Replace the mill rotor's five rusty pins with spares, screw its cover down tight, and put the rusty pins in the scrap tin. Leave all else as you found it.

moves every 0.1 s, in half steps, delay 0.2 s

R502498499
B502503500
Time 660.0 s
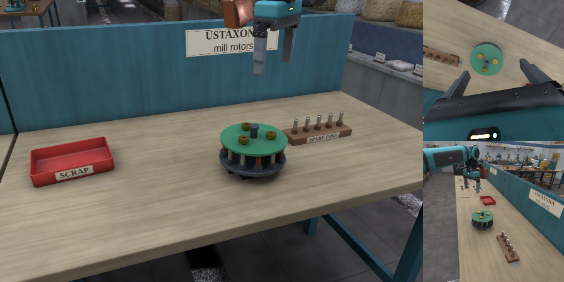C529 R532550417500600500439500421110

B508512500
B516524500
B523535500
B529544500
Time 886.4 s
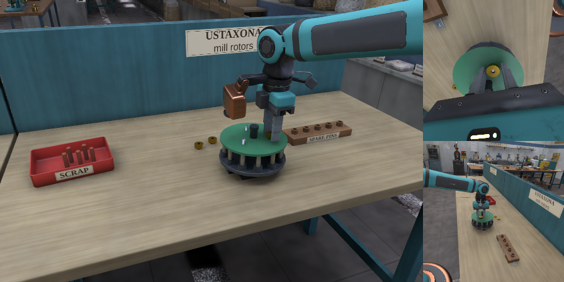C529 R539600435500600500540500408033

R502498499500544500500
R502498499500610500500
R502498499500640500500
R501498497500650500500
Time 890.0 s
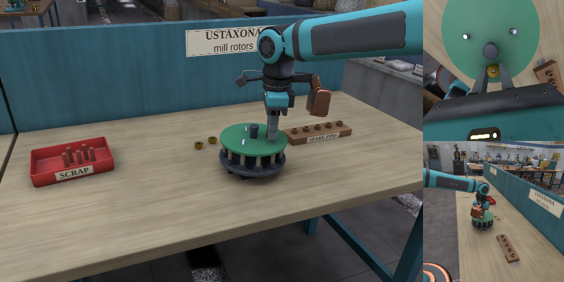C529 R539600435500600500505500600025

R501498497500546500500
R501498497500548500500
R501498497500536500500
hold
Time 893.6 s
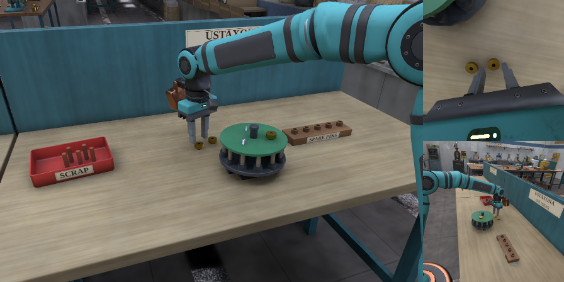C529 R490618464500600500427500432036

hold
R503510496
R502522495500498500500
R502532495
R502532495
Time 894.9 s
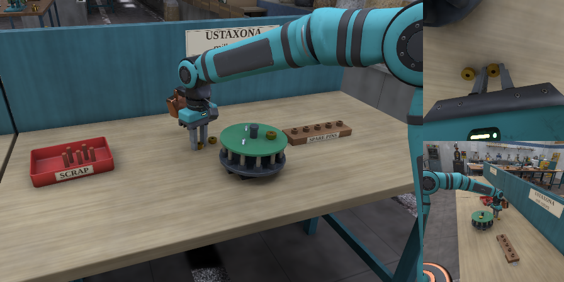C529 R491624463500600500427500431025

R508424489500422500500
R517404480501392502500
R528392468500368500500
R538392456500356500500
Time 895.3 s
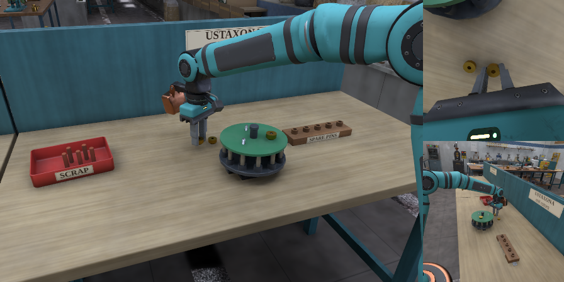C529 R491618463500600500446500416025

R548400444500350500500
R556410434500348500500
R563420425500348500500
R568428421500348500500
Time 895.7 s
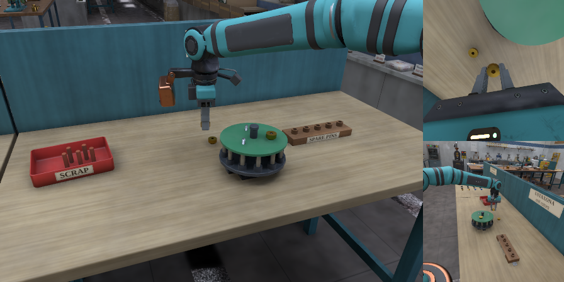C529 R497602456500600500519500402025

R572438416499350498500
R575448413499350498500
R577464409499350498500
R576482410499350498500
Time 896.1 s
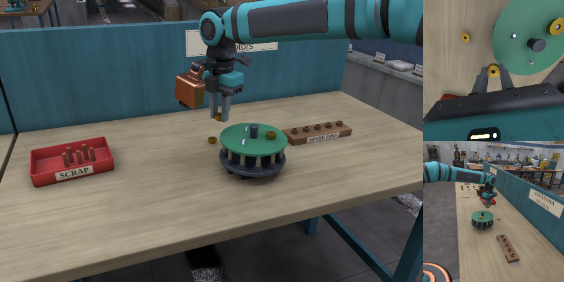C529 R507591445499600501584501446025

R565512425499362498500
R549538442499378498500
R529550465499410498500
R515546481500440500500
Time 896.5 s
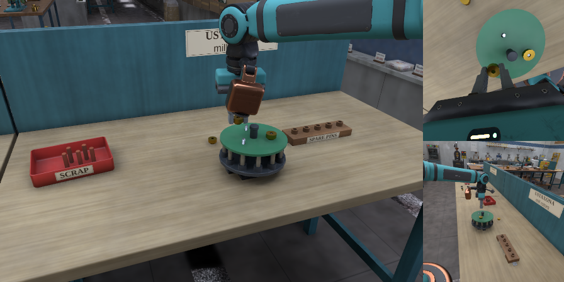C529 R518589432499600500598500520025

R507530492
R503514496500486500500
hold
hold
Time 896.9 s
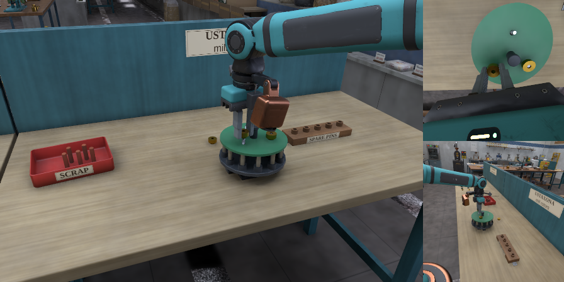C529 R520596429500600500586500551025

R502498499
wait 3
R502498499
hold
hold
R502500499
R503500496
R503506496
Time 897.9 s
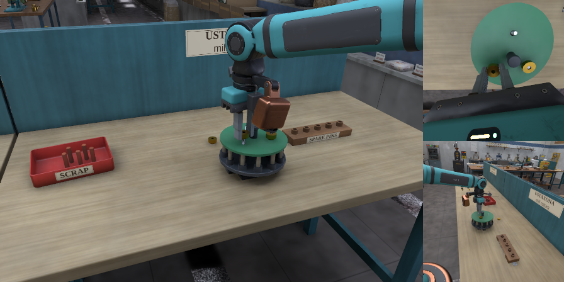C529 R520597429500600500586500552025

R503510496
R502514499
R502516499
hold
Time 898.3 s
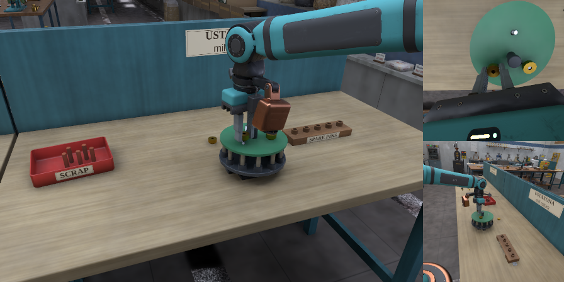C529 R520598428500600500586500552025

hold
hold
R502504499500546500500
R500504500500590500500
R501504502500630500500
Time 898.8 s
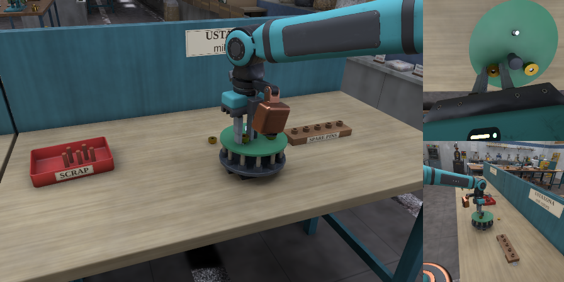C529 R520599429500600500586500552025

R501504502500646500500
R501504502500652500500
R501504502500654500500
R503504501500654500500
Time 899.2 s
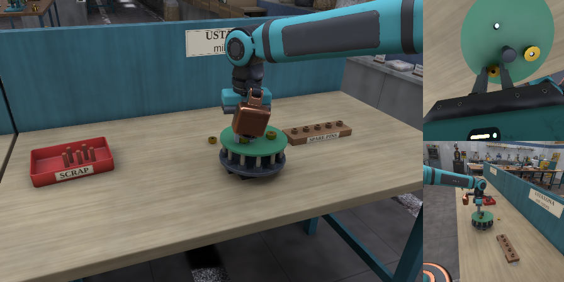C529 R520599428500600500599500511025

R503504501500654500500
R503504501500654500500
R503504501500656500500
R503504501500656500500
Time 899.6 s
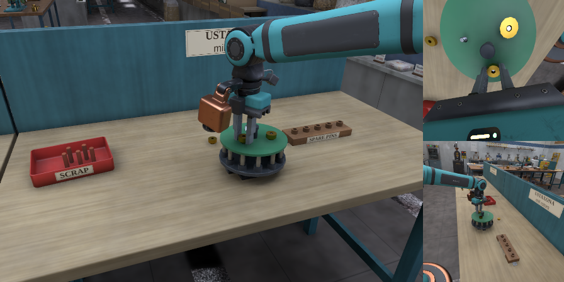C529 R520599429500600500570500428025

R504504500500656500500
R504504500500654500500
R504504498500654500500
R504504498500654500500
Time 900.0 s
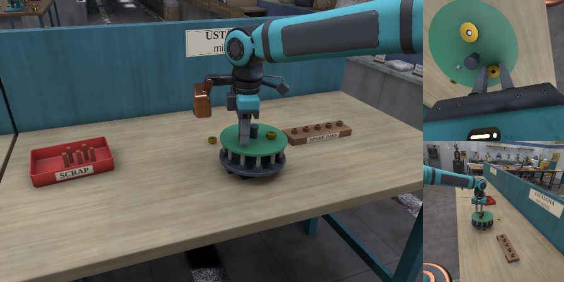C529 R520599429500600500495500400025

R504504498500654500500
R504504498500654500500
R504504498500656500500
R504504498500656500500
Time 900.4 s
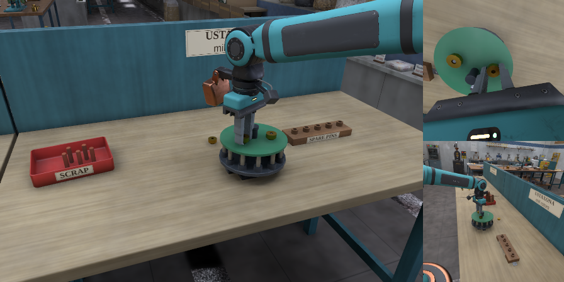C529 R520599429500600500424500435025

R504504498500656500500
R501504497500654500500
R501504497500654500500
R501504497500654500500
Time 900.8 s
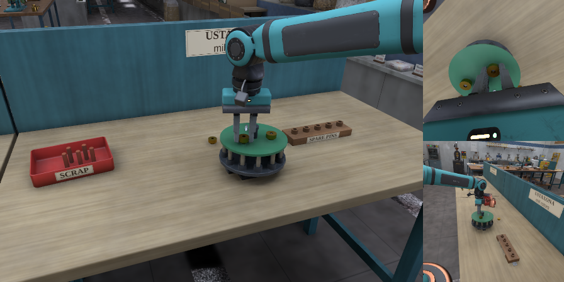C529 R520599429500600500401500510025

R501504497500654500500
R501504497500654500500
R501504497500654500500
R499504498500654500500
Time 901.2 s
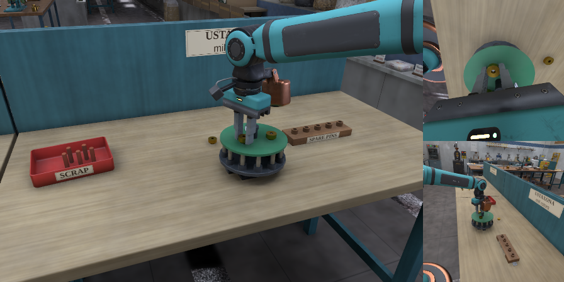C529 R520599429500600500439500579025

R500504500500656500500
R500504500500614500510
R500504500500530500508
R500502500500442500500
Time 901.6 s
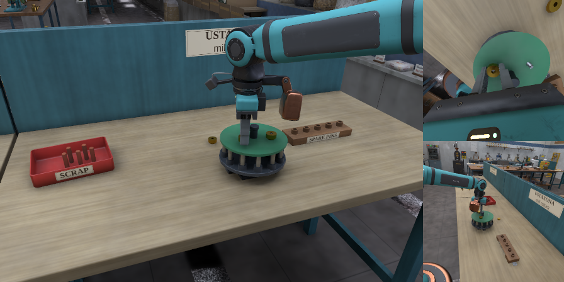C529 R520599429500600500516500599025

R501500497500382500500
R501500497500356500500
R501496497500350500500
R501496497500348500500
